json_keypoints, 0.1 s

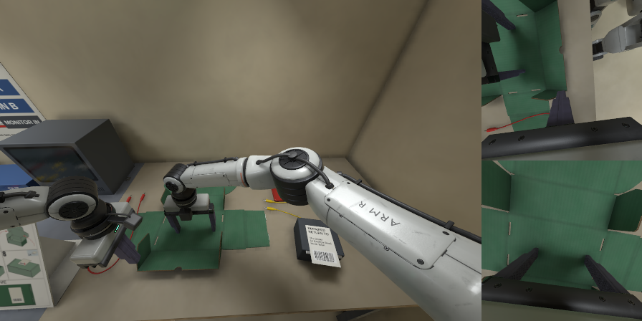R 485 90 15, 0 0 -100, -13 -99 0, 119. L 383 243 88, -1 0 -100, -99 13 1, 0. Base. Camera 152 -16 577, 77 -14 -62, -18 -98 0
{"right": {"points": [484.7, 90.2, 134.9, 494.0, 158.9, 14.9, 475.9, 21.4, 14.9]}, "left": {"points": [385.1, 243.4, 207.8, 373.6, 244.7, 87.9, 393.4, 242.2, 87.7]}, "base": [0.0, 0.0, 0.000]}

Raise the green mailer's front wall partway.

{"right": {"points": [484.0, 89.6, 125.4, 492.3, 158.8, 5.3, 474.7, 20.2, 5.5]}, "left": {"points": [413.2, 240.3, 212.8, 403.0, 241.3, 92.8, 423.3, 238.7, 92.8]}, "base": [0.0, -0.1, 0.000]}
